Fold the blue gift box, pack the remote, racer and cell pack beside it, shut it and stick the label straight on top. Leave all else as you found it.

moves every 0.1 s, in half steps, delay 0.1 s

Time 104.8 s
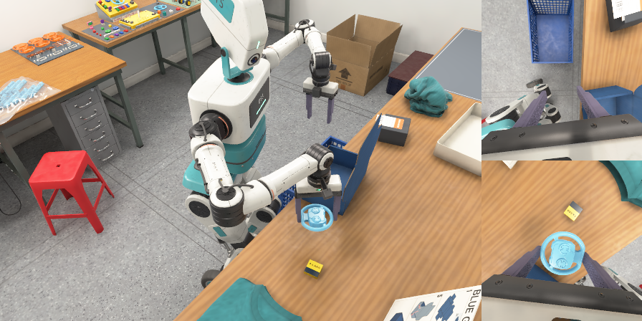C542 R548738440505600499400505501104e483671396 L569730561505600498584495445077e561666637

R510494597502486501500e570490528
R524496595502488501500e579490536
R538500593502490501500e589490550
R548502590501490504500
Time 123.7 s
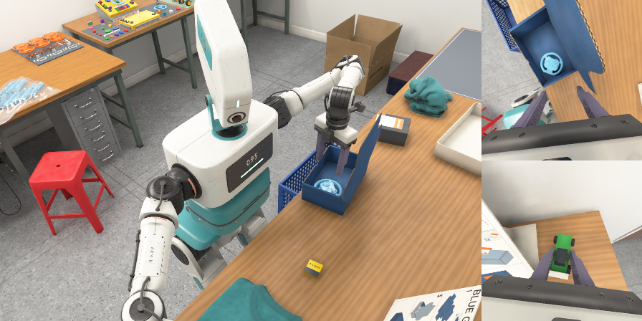C542 R531751275535586463416512446040e439682333 L561710469498600503561503421077e586660536

R455478598511498511500
R455478600511498511500
R455478600513498511500e464480504
R457478597513498511500
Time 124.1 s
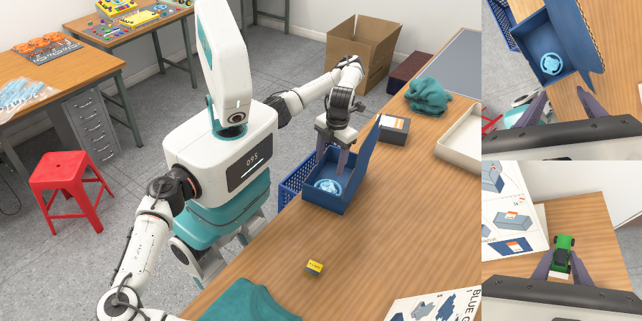C542 R522746296529591470416509447040e428678334 L561710469498600503561503421077e586660536

R455478600511500511500
R455478600511500511500
R455478598511498511500
R457478597511498511500
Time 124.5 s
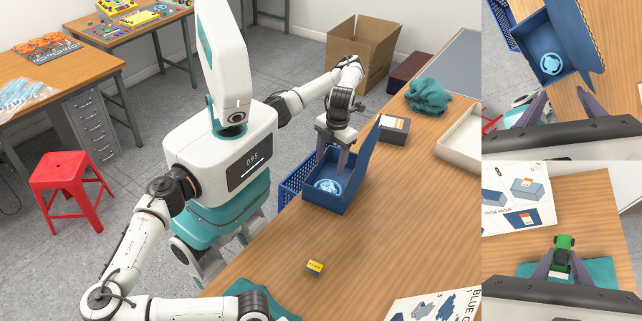C542 R512741317522595477416507447040e421675335 L561710469498600503561503421077e586659536

R457478599513500511500
R455478600513500511500
R455476598511498511500e492486502
R457478597511498511500e504484501
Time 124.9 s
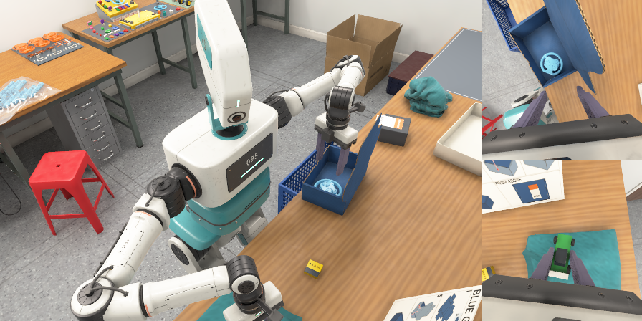C542 R502736338515598485415505447040e417674336 L561710469498600503561503421077e586659536

R459480592511500511500e506486498
R464482581511500509500
R476486555508498506500
R486492531505498505500
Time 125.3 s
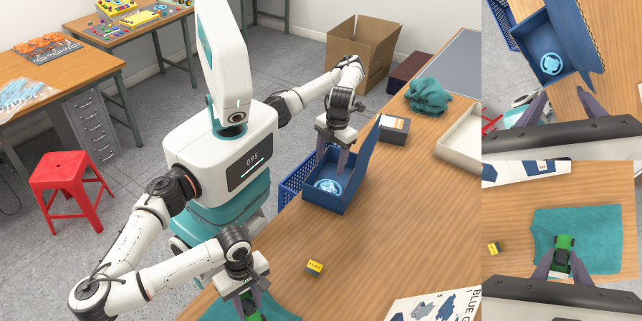C542 R492731360507599493416503447040e418671336 L561710469498600503561503421077e586659536

hold
R499500504
hold
hold
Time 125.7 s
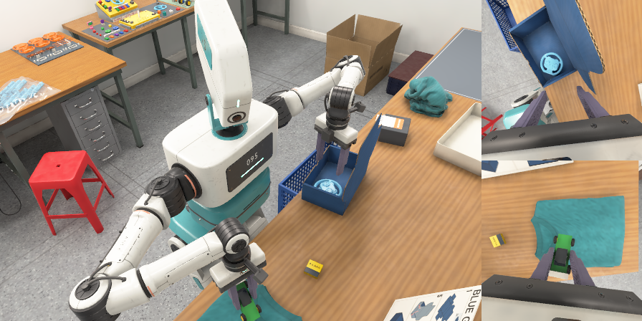C542 R490730364505600495416502446040e419670336 L561710469498600503561503421077e586659536

B499500499
B496500495
B491500487
B485500478
B479501469
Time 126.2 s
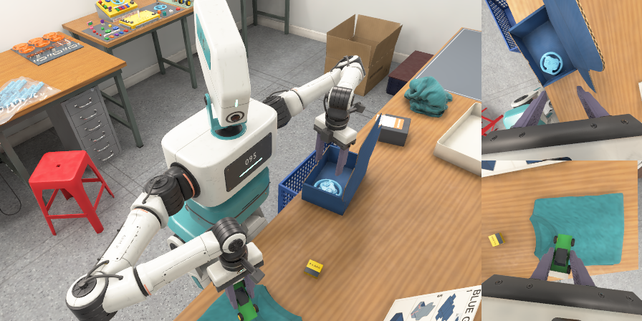C542 R487730365505600495415502447040e415671338 L560710468498600503559503420077e586659535

R498498501 B473501460
L500500500 B468501452
B464502445
R498500501500502500500 B459503438
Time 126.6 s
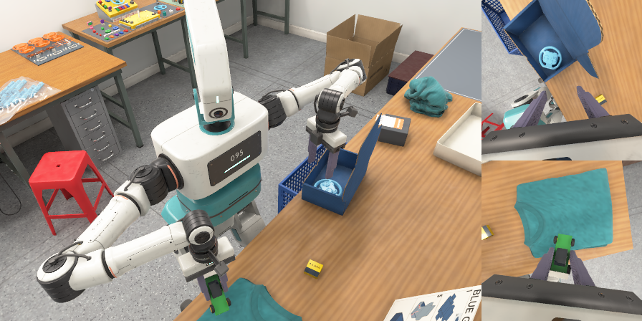C542 R467730372505600495409502458040e392671353 L552710465498600503550503413077e586659529

L500500500 B455503432
B452503428
B450503425
L500500500 B448504422
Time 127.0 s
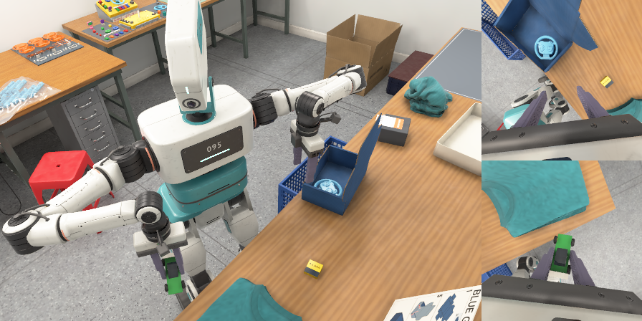C542 R435730388504600494403502478040e358671386 L537710463499600503531504405077e583659518

B447504420
B447504420
B448504421
B449504422
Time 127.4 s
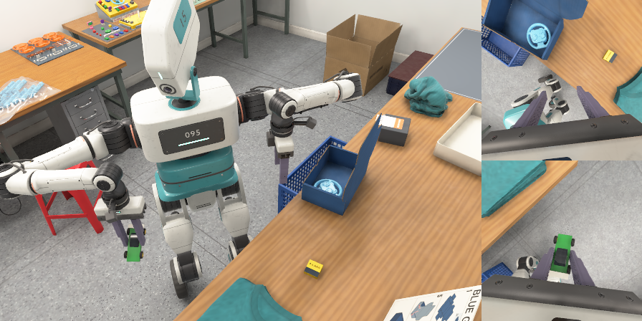C542 R405730412502600493400502499040e326671432 L521710463500600504510504401077e577659506

R500498500 B451504425
B453503429
B456503434
B460502440
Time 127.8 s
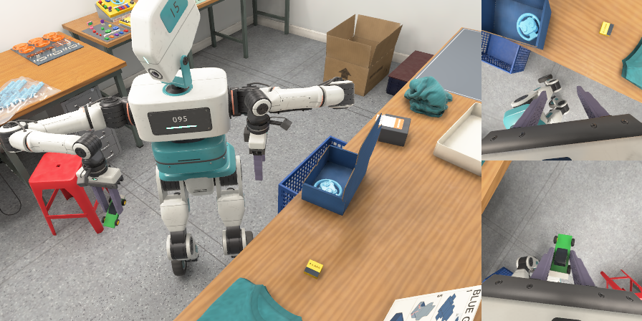C542 R380730445501600493403502522040e308671482 L504710468501600503487503401077e569659496

B465502447
B470501454
L502500499 B475501462
R501500498 B481500470
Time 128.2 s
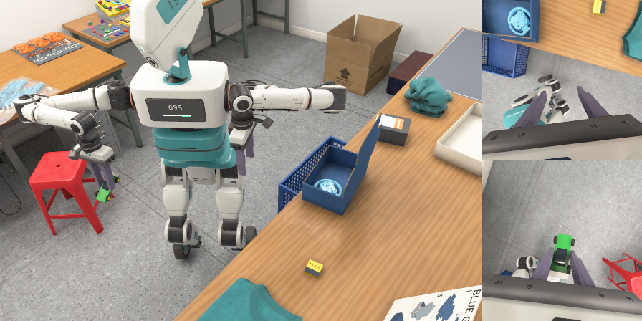C542 R365729477499600493409502541040e302671521 L492710475501600503468503405077e562659491

B487500479
B493500489
B496500500
R502500499 L502502499 B491500513
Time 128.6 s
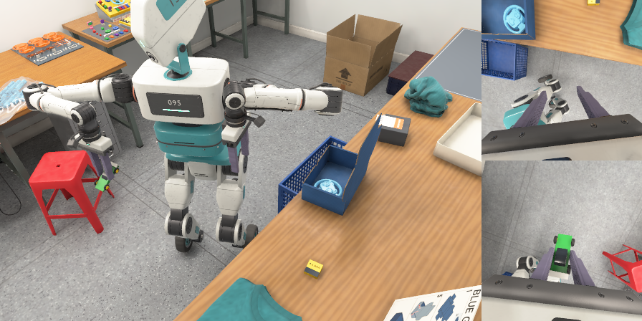C542 R362729488499600493412502547040e302671536 L487710478501600503461503408077e559659489

B482500526
R502498501500498500500 B471499540
R502498501 L502498506 B463498552
L501498504 B456498561
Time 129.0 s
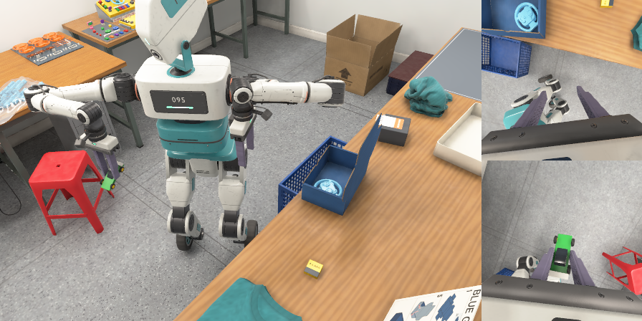C542 R368730489499600493408502540040e305671533 L494710488501600503468504405077e564659505

B452497567
R500498500498500501500 B450497571
R500500500 B450496572
L500500500 B452497569
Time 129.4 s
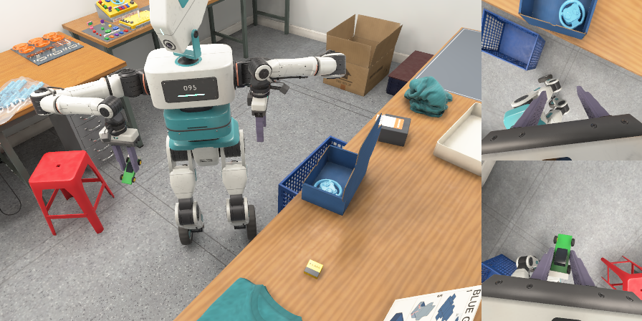C542 R385730497500600493402502520040e314670526 L509710522500600503488503401077e574659552

B456497563
B462498554
B470498543
B479499531
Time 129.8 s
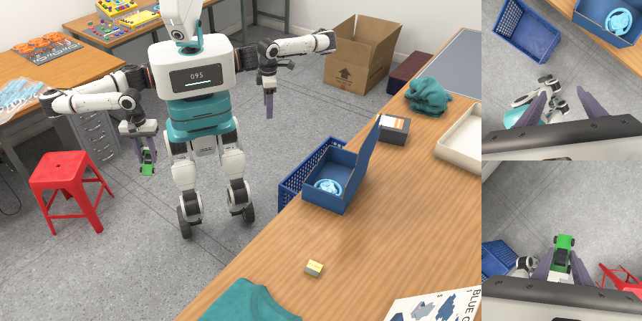C542 R398730506502600493400502503040e324670522 L515710552500600503505503400077e573660598

R499500498 L499500496 B489500516
R498500499 B499500507
B506500511
B511500524
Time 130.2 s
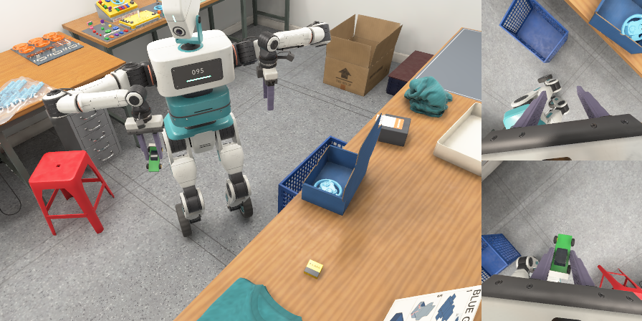C542 R403729511502600493400502495040e327671521 L516710566500600503514503401077e571659612

B516501537
B520501549
R504500499 B524502558
B527502566
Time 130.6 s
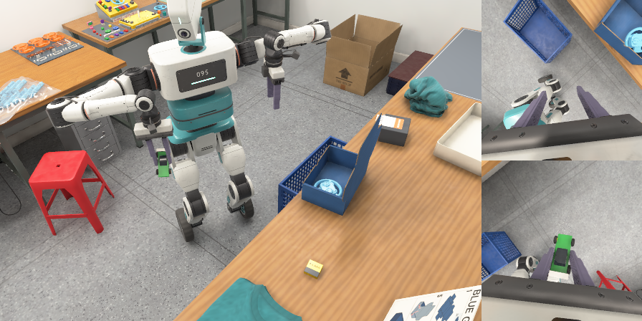C542 R415730501503600493401502484040e339671504 L523710569499600503524503403077e573659620

B529502571
B530502574
R500500500 L501500502 B530502574
B530502573
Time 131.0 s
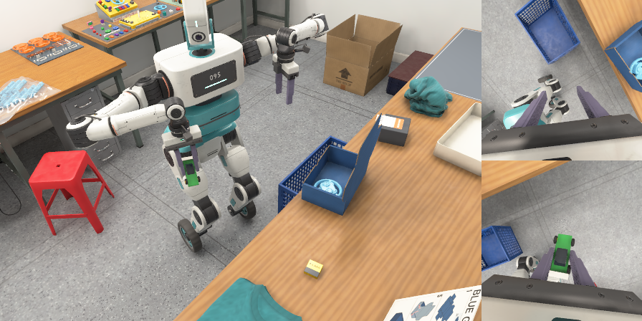C542 R444730488504600494407502464040e369670475 L534710577499600503544503410077e572659638

B529502569
B526502563
B522501555
L498500501 B518501545
